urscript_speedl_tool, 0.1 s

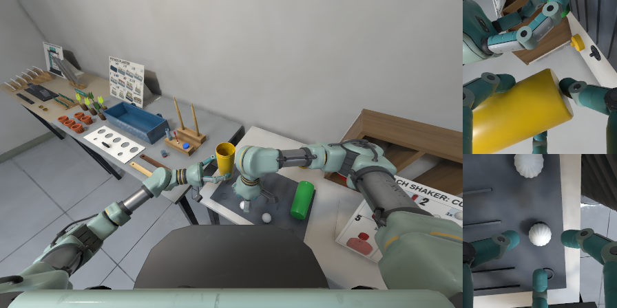R 59 559 263, 0 100 0, -93 0 -37, 52, tips 0 -34 146, 30 17 147, -29 17 146. L -21 496 354, 99 0 16, 0 100 0, 56, tips 0 31 145, 33 -19 146, -33 -19 146. Base. Head 0 48. Camera 1444, 0 75 67, 100 0 0

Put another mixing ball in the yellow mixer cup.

speedl(in_tool([-0.010, 0.007, 0.110, 0.00, 0.02, 0.00]), a=5) # right
rq_move(163) # right
set_thumb([0.000, 0.000, 0.000]) # right
set_index([0.000, 0.000, 0.000]) # right
set_middle([0.000, 0.000, 0.000]) # right
speedl(in_tool([0.000, 0.000, 0.000, 0.00, 0.00, 0.00]), a=5) # left
rq_move(182) # left
set_thumb([0.000, 0.000, 0.000]) # left
set_index([0.000, 0.000, 0.000]) # left
set_middle([0.000, 0.000, 0.000]) # left
set_base([0.000, 0.000, 0.00])
set_head([0.00, 0.00])
